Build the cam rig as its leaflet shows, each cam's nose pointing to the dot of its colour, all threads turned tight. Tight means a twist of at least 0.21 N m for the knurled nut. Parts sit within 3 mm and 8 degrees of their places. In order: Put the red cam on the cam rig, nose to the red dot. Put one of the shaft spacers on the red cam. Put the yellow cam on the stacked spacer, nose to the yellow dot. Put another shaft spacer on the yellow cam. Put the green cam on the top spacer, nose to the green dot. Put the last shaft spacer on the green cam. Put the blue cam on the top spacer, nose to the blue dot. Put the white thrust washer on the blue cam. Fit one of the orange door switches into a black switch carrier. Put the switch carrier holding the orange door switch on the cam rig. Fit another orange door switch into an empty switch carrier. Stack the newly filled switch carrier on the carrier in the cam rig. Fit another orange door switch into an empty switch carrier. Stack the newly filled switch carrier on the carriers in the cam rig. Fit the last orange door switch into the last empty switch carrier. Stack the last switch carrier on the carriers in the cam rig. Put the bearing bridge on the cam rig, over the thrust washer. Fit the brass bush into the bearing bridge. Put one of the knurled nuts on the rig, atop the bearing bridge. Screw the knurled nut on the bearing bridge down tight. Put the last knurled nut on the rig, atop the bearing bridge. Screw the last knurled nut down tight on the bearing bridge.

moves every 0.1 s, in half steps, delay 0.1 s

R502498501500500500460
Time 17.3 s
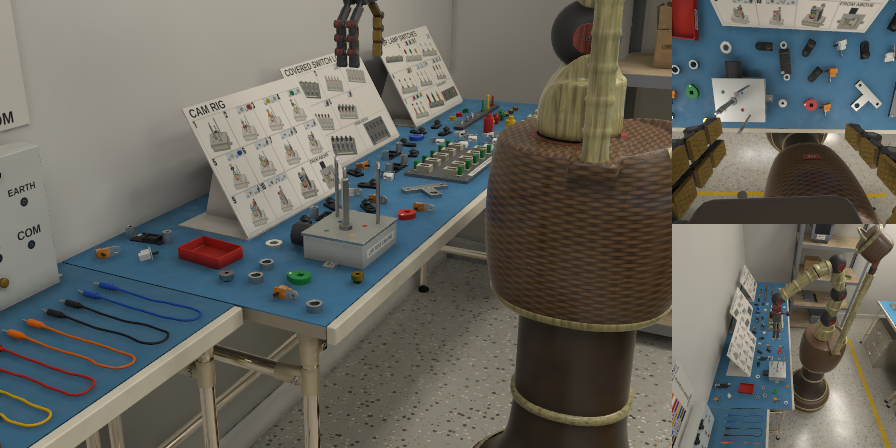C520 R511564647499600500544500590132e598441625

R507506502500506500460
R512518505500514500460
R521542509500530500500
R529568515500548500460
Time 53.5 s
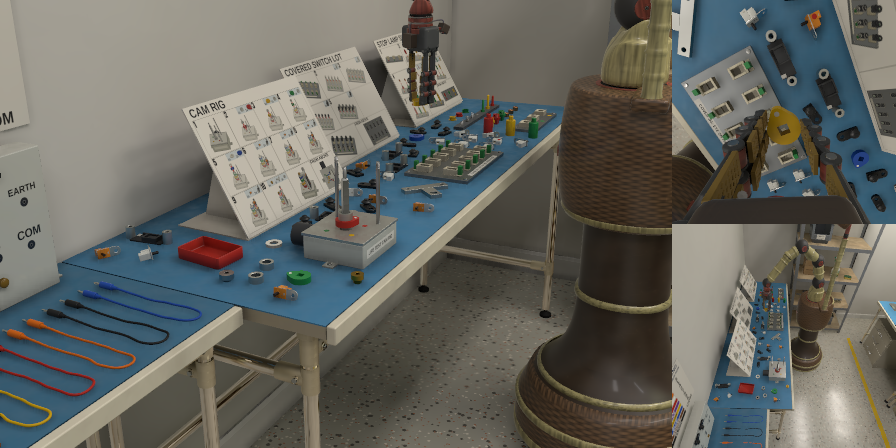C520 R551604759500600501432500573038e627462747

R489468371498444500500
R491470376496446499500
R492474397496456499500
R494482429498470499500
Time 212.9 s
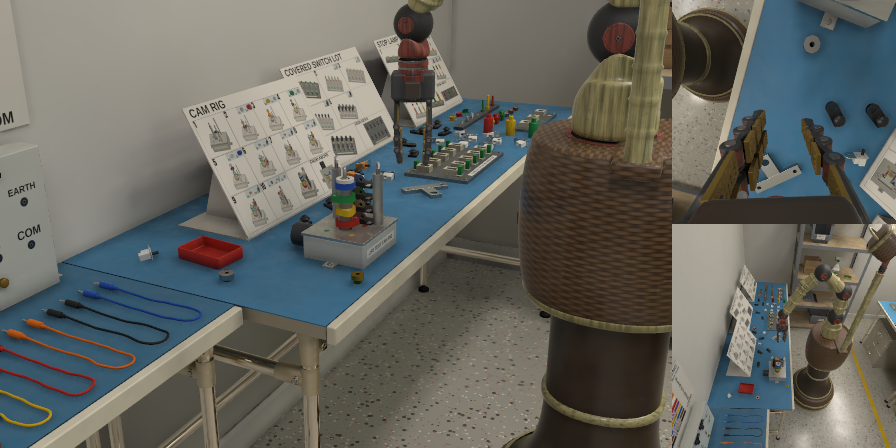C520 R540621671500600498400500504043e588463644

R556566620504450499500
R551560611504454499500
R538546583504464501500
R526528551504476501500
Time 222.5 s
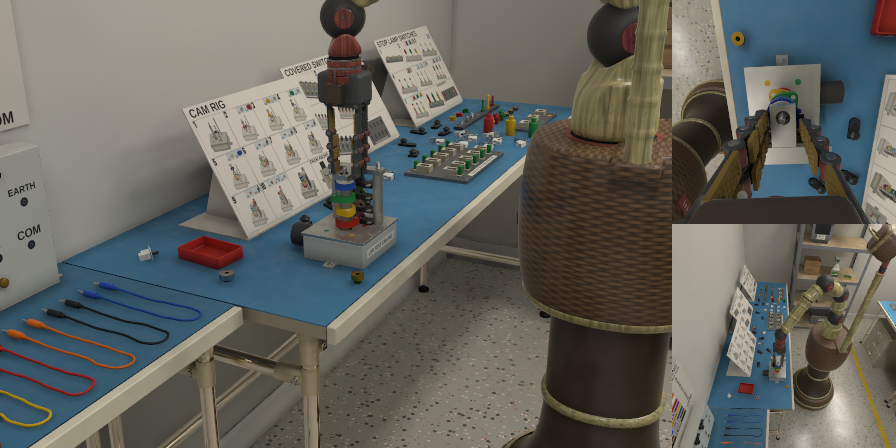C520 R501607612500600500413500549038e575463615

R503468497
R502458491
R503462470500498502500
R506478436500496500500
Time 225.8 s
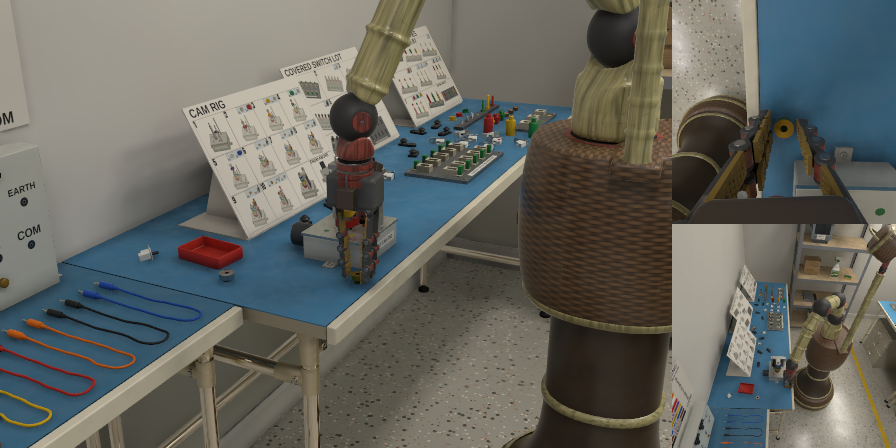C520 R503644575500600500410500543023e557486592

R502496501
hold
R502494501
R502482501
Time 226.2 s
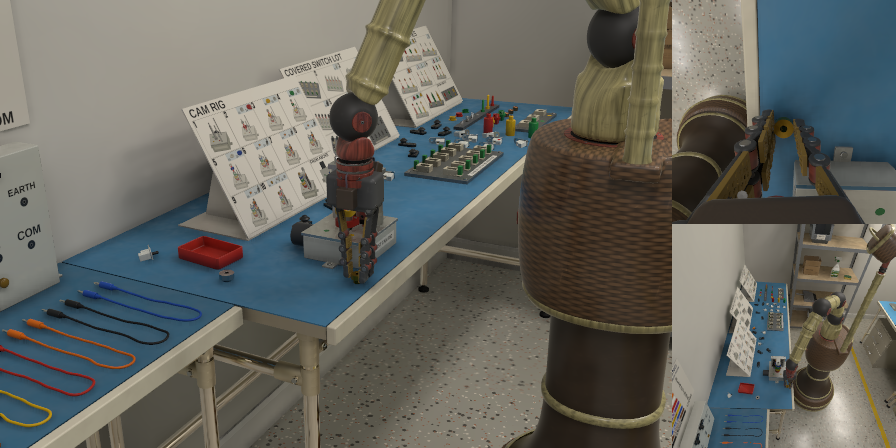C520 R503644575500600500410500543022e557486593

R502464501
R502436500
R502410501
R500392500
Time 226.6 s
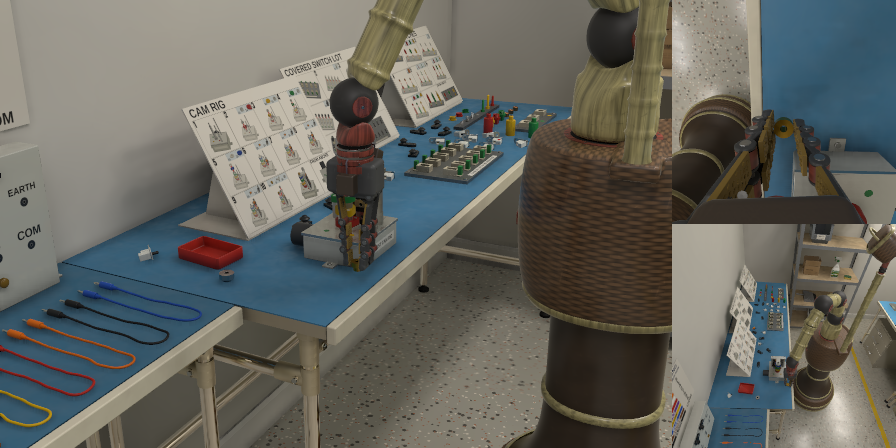C520 R503633575499600500410499543022e562479594

R501388504
R499388521
R497390544
R491396579500500498500
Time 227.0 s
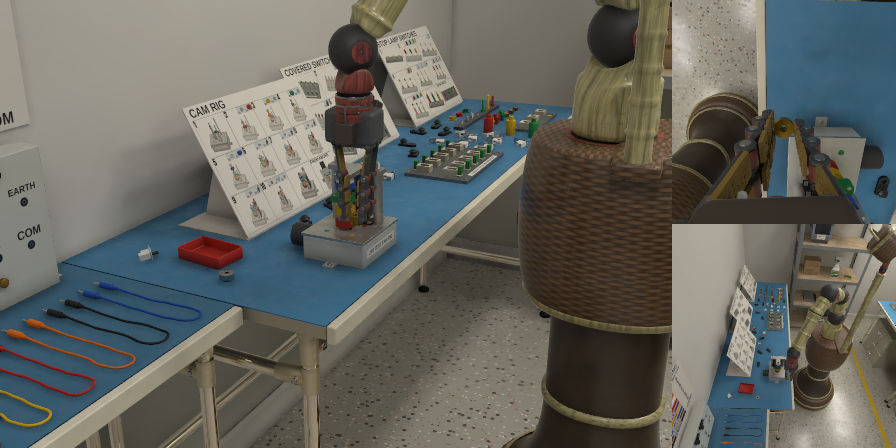C520 R503611579499600500410499543022e573466600

R487408609
R484434624
R486462621
R490482589
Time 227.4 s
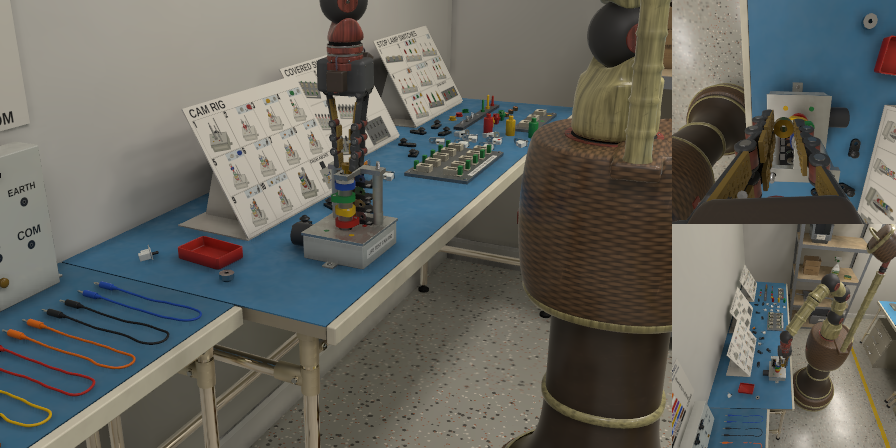C520 R500597602500600499410500543022e579460612

R495492555
R500496525
hold
hold
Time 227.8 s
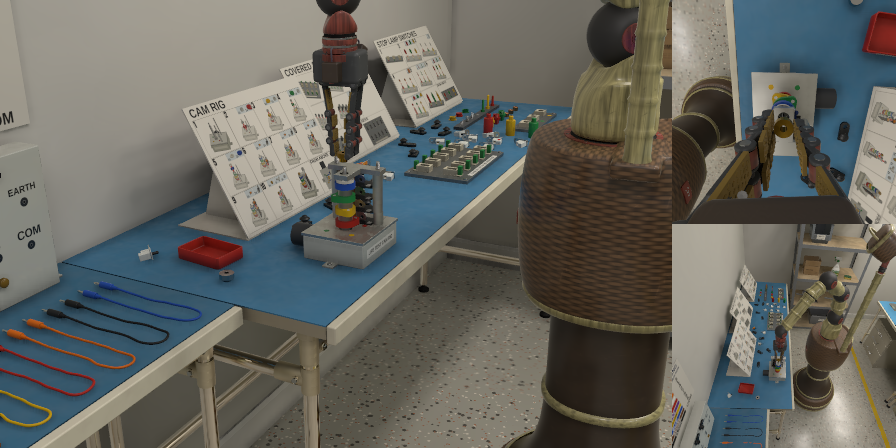C520 R499597609500600500410500543022e579459614

hold
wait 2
R503496503
hold
hold
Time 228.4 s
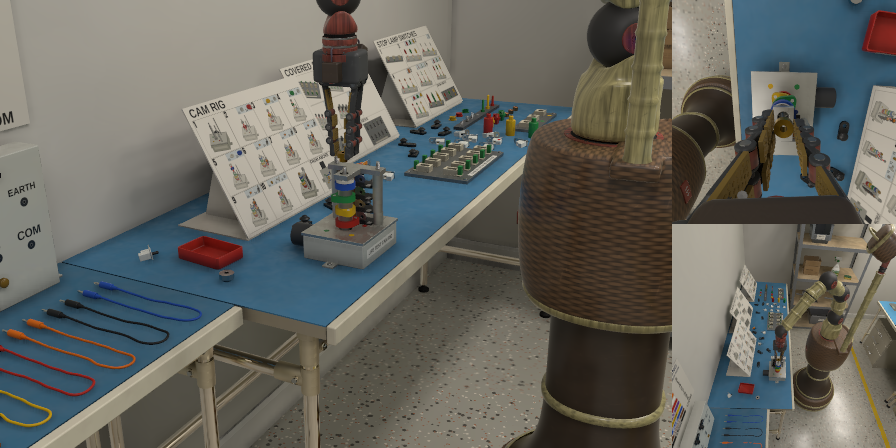C520 R499597609500600500410500543022e579459615

hold
R502500500
R504504499
R504510499
R504516501
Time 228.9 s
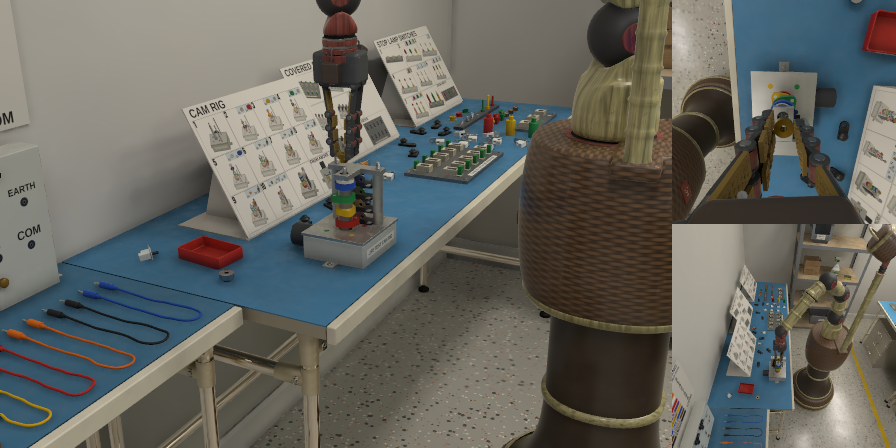C520 R499598609500600500410500543022e578460614

R504524501
R504526501
R502522501
R502514501
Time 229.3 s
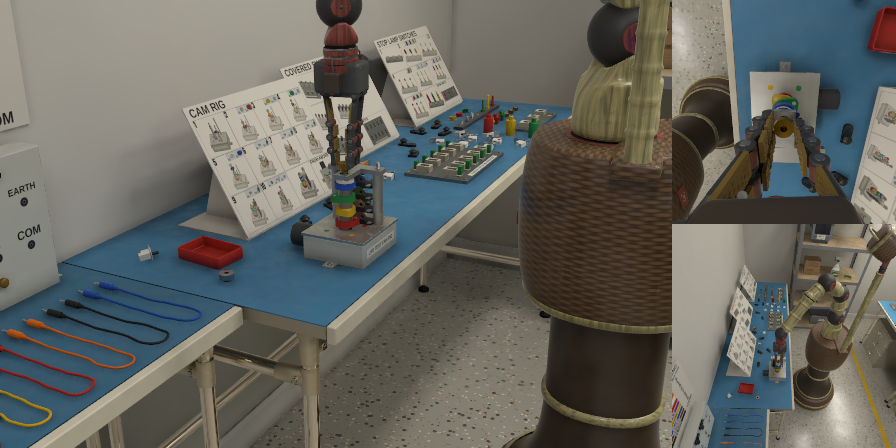C520 R499603609500600500410500543022e575462614

R502506501
hold
hold
R502498501500500500518
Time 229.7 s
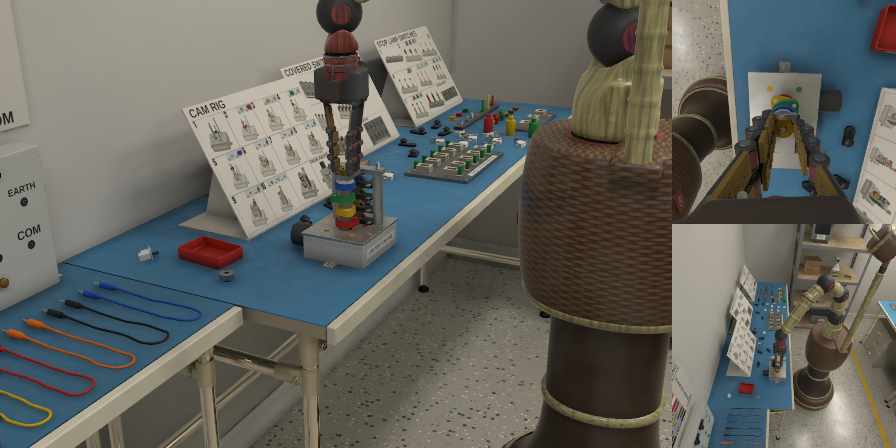C520 R499605609500600500410500543022e575463614

hold
hold
hold
hold
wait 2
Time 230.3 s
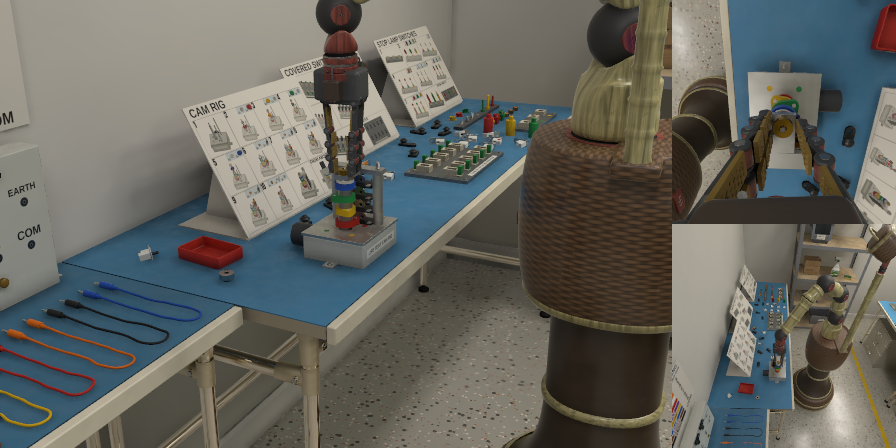C520 R499605609500600500410500543037e574463614

hold
R505488503
R505478505
R513466517498496500500
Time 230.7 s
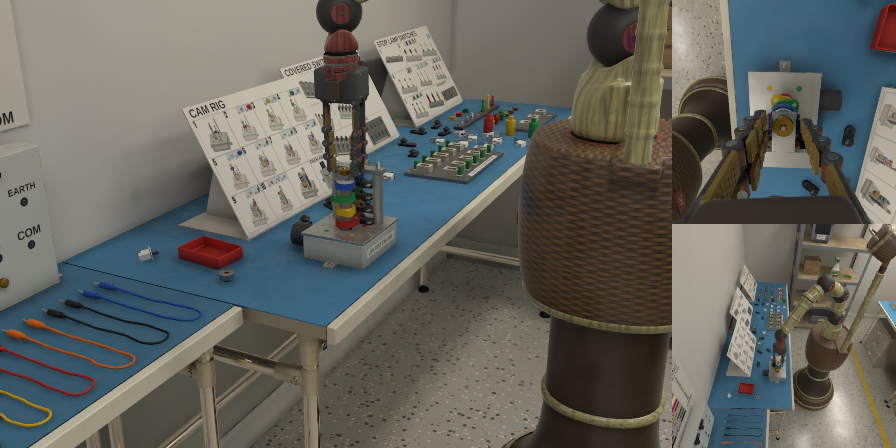C520 R499603610500600500410500543040e576462614

R531460540498490500500
R551466571500482500500
R570484596500476500500
R579516606500474500500
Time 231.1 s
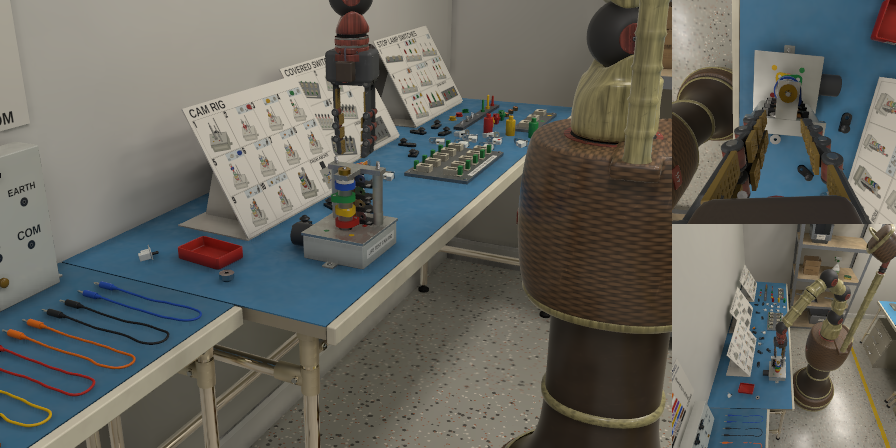C520 R508598622500600499405500533040e585457620

R576552602500476500500
R558584580502480500500
R535606549502488500500
R518614522502494500500
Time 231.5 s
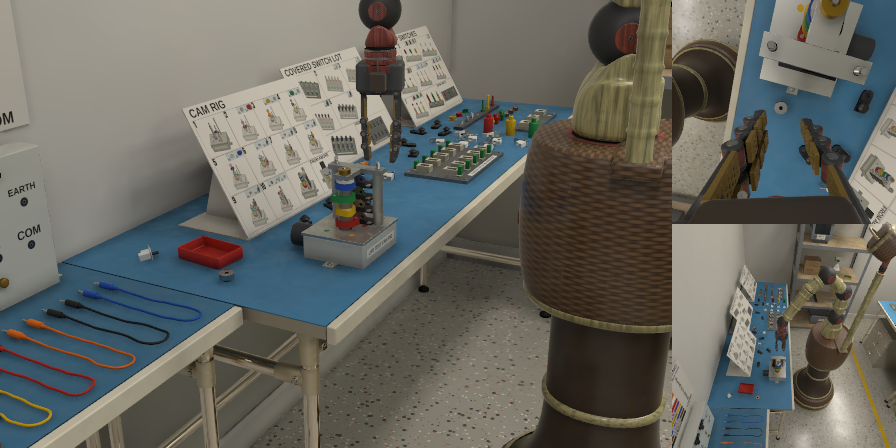C520 R519613639500600499402500519040e582461627

R510612508
R506592500
R504564499
R504534499
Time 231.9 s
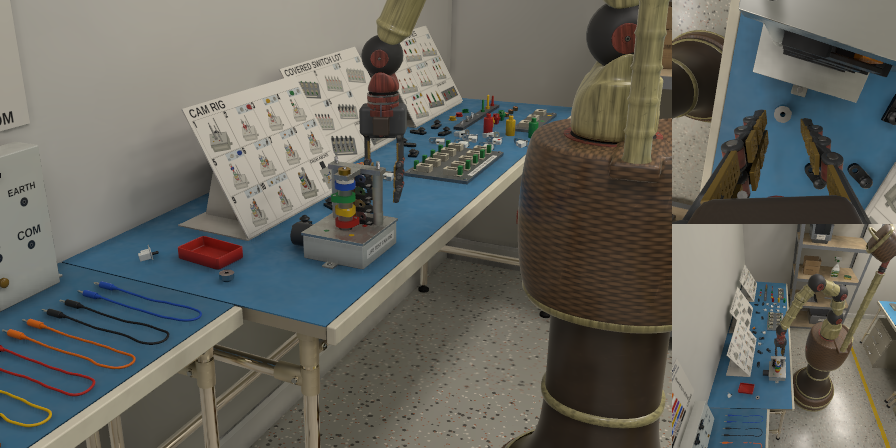C520 R520632640500600499402501519040e570472630

R502512501
hold
R502498501
hold
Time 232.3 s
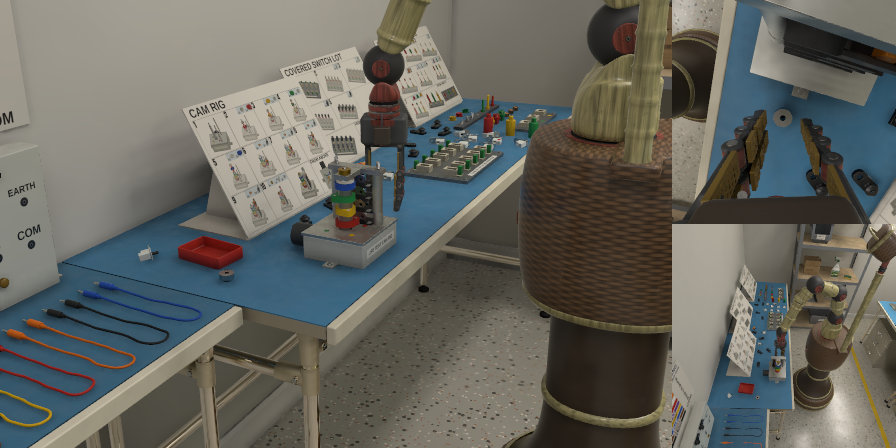C520 R520634640500600500402500519040e569473630

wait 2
R502496500
hold
R502498500
R502498500
hold
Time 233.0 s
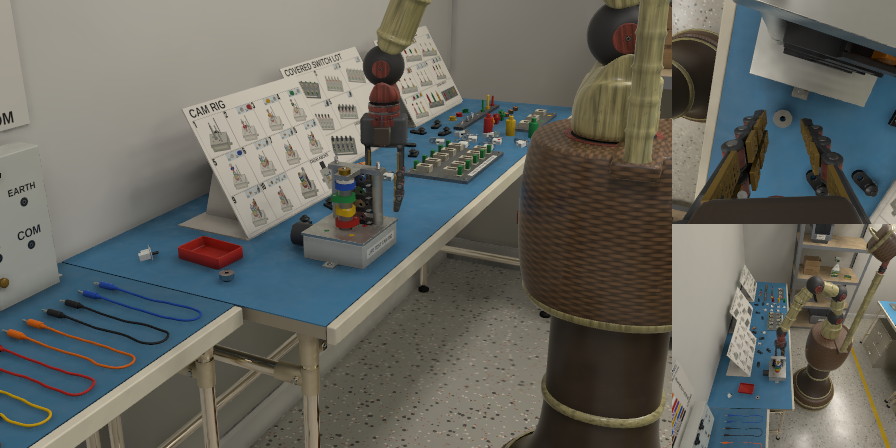C520 R520634639500600500402500519040e569473630

R502498501
R505510503
R505526503
R507544502
R505552505
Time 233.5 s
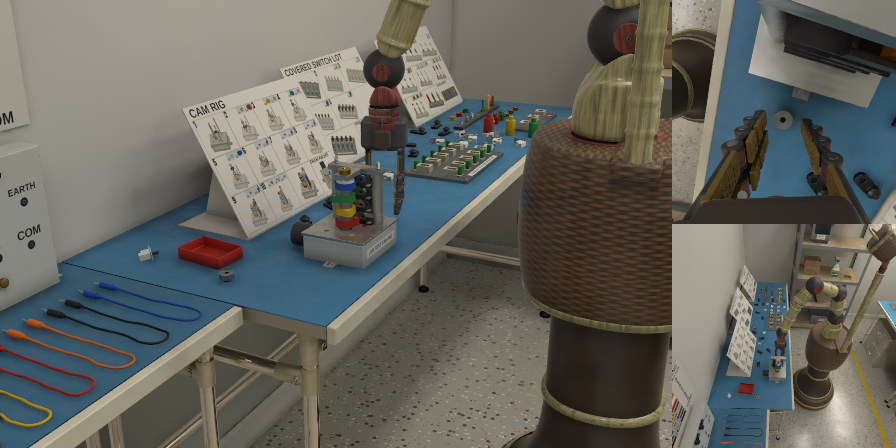C520 R521638640500600500402500519040e566476631

R505540503
R502520501
hold
R504498501
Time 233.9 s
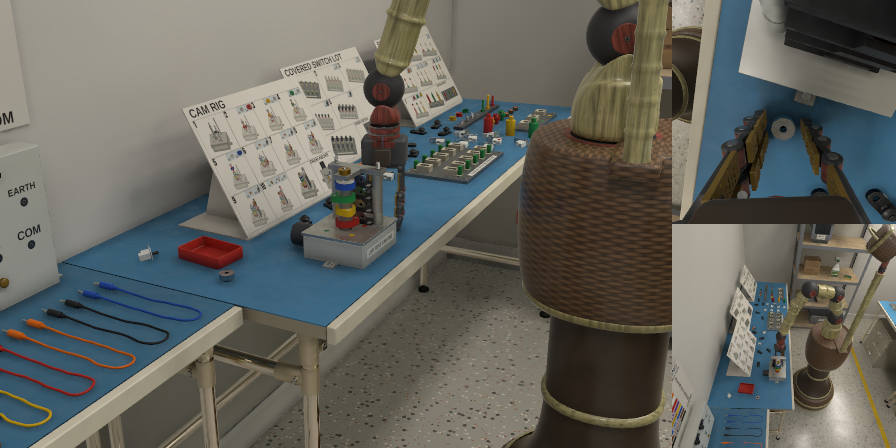C520 R521646640500600500402500519040e562481632

hold
hold
R500498502500500500477
hold
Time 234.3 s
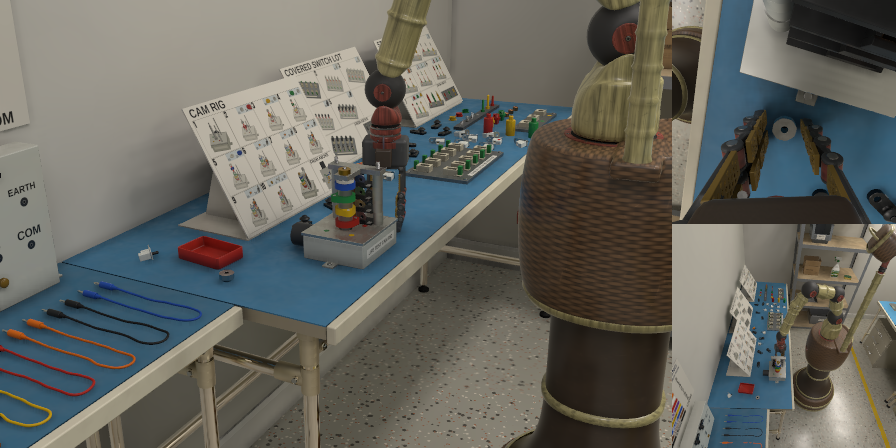C520 R521646640500600500402500519040e562481632

hold
hold
hold
hold
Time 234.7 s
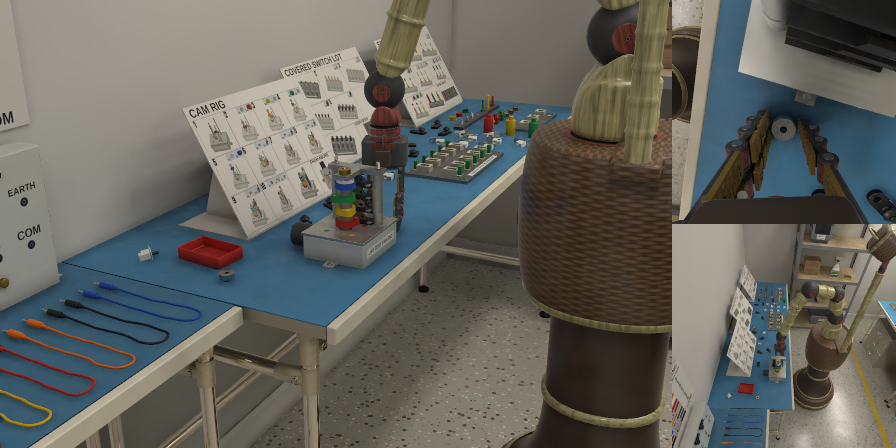C520 R521646640500600500402500519027e562481632

R502496500
hold
R502494501
R502484501
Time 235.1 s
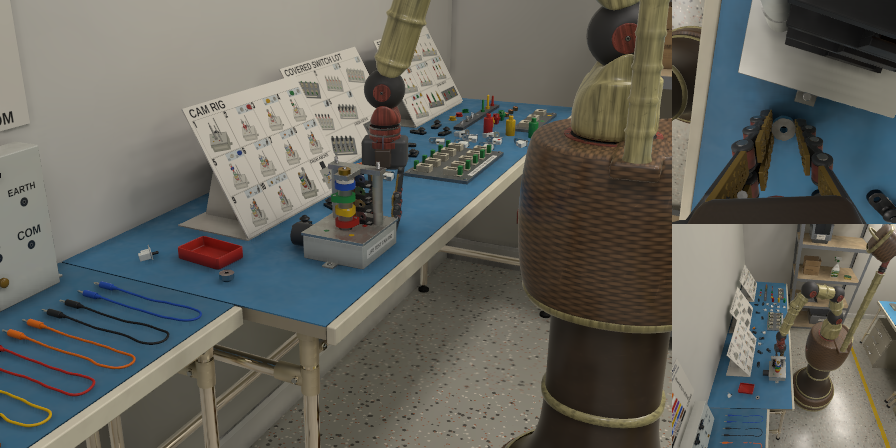C520 R521646640500600500402500519026e562481632

R502470501
R502444500
R504422499
R500404502
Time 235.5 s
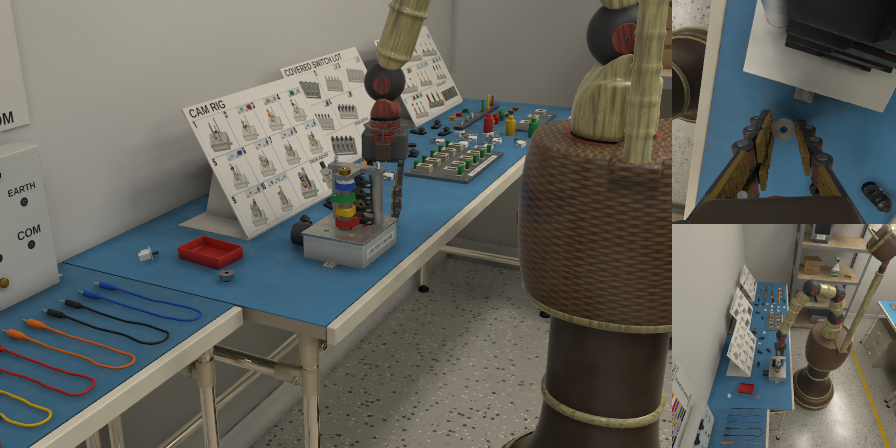C520 R521638640499600500402499519026e569474631

R502398501
R500396502
R498396500500498498500
R488398493500488498500
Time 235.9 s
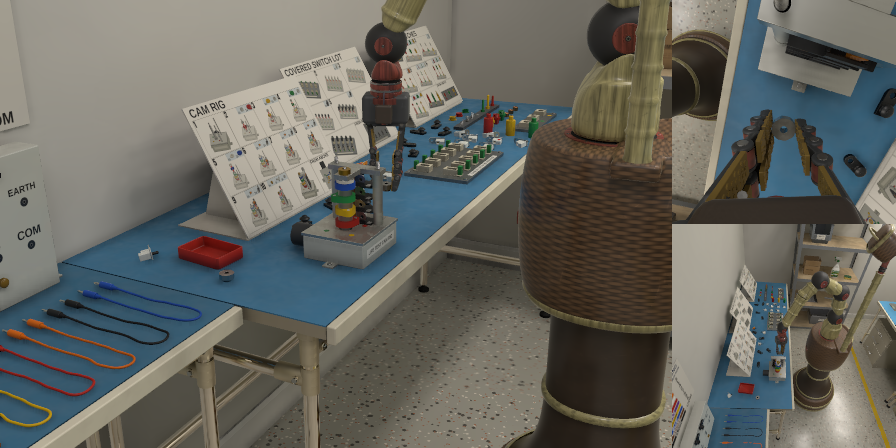C520 R521618640499600500402499518026e582462628

R471402485500474498500
R443416469500450498500
R418436455500430500500
R406464446500418500500
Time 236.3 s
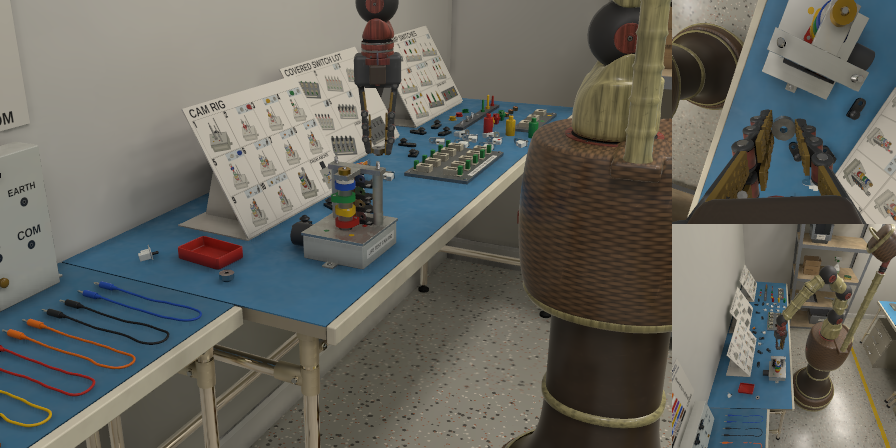C520 R513600636500600500400500493026e585457624

R410486449498420500500
R435498463498440500500
R462500479499462502500
R487498491499482502500
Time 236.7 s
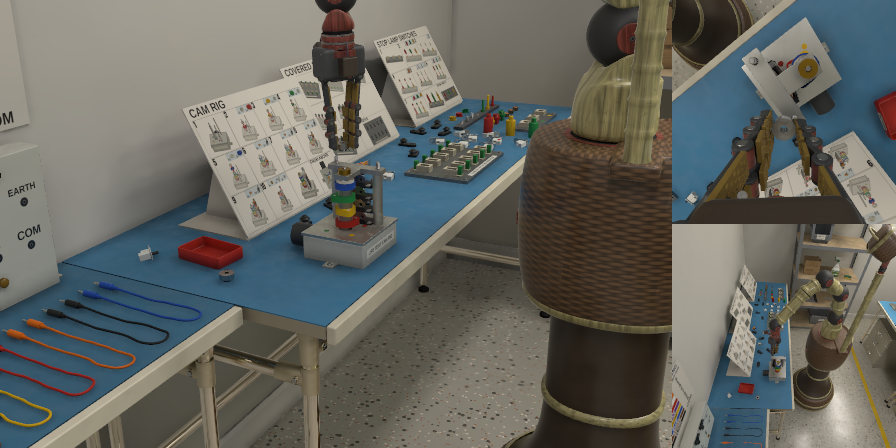C520 R496598626501600501415501447026e576461621

hold
hold
hold
R500502502
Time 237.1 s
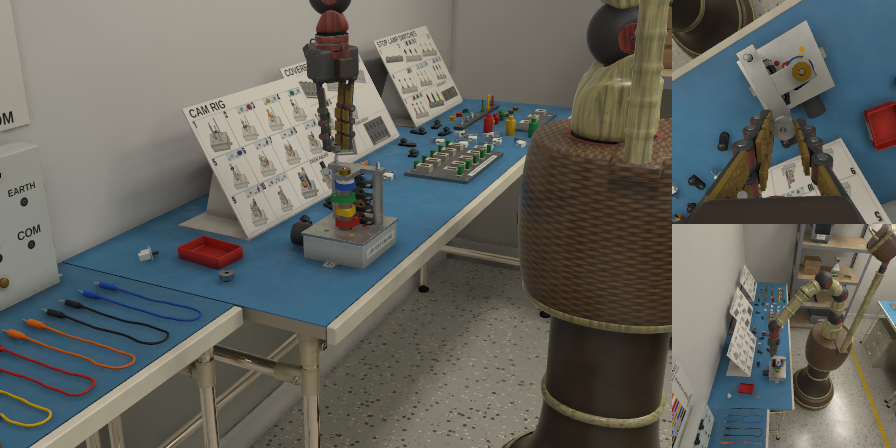C520 R495598626500600500418500443026e576461621

R500504502
R502510501
R502514501
R505516503
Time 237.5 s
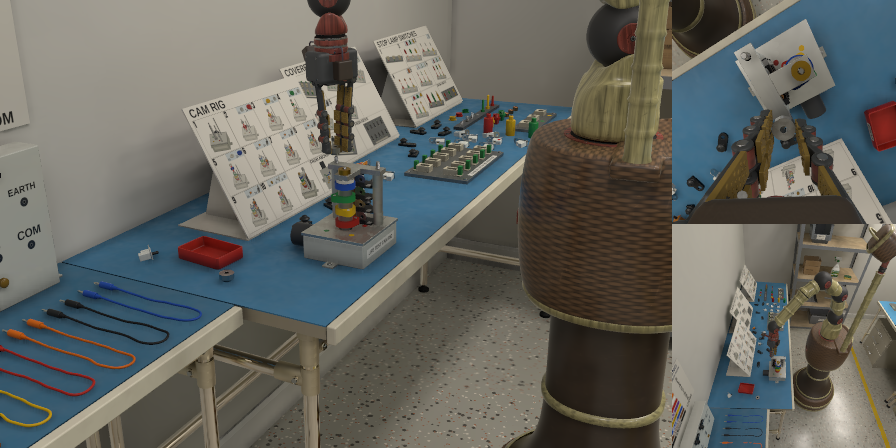C520 R495600626501600500418501443026e574462621

R502512501
R502508501
R500500502
hold
